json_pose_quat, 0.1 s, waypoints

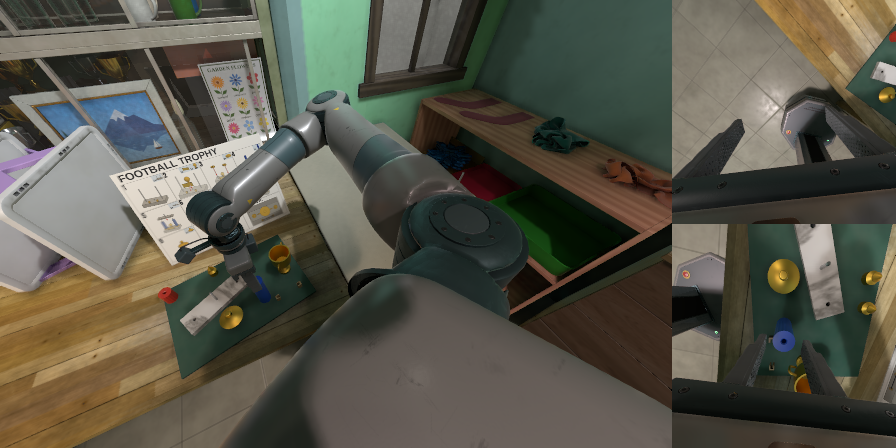R 448 -167 146, 0 0 -100, 89 -45 0, 55. L 410 366 395, 0 0 -100, 37 -93 0, 128. Base. Head -55 50. Camera 99 -62 713, 37 -53 -76, -82 -57 0
{"right": {"position": [0.448, -0.167, 0.146], "rotation": [0.001, 0.852, 0.523, -0.002], "gripper": 0.055}, "left": {"position": [0.410, 0.366, 0.395], "rotation": [0.000, 0.982, 0.190, -0.001], "gripper": 0.128}, "base": [0.000, 0.000, 0.000], "head": [-0.962, 0.867]}

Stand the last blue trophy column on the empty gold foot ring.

{"right": {"position": [0.447, -0.168, 0.120], "rotation": [-0.002, 0.854, 0.520, 0.000]}, "left": {"position": [0.410, 0.367, 0.395], "rotation": [0.002, 0.983, 0.186, 0.001]}, "head": [-0.946, 0.866]}
